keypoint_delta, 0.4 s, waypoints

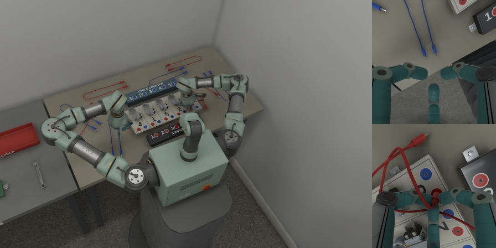R 199 1492 1172, 26 96 14, -48 25 -84, 7, tips 0 -12 131, 13 8 133, -6 3 129. L -172 1353 880, 0 100 0, 90 0 44, 23, tips 0 20 132, 17 -10 132, -17 -10 132. Base. Camera 1540, 9 81 57, 99 -11 0

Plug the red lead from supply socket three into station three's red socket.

R533496513439517465444504476t500504498i490494493m502499498 L500500501504500501496500497t500500500i500500500m500500500
